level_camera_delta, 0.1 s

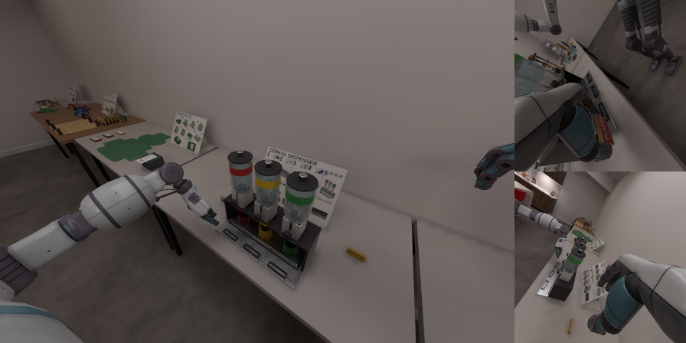R 458 203 223, -16 97 20, -58 -26 77, 67, tips 21 14 153, 30 101 155, 5 102 155. L -212 592 517, 18 93 32, -79 -6 61, 41, tips 22 -17 153, 21 -102 155, 9 -55 79. Base. Camera 688, 0 56 83, 100 0 0

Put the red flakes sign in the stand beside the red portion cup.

R500500500500500500500t500499500i500500500m500500500 L541498465507501496485t501485498i501514499m500500500 B500500500
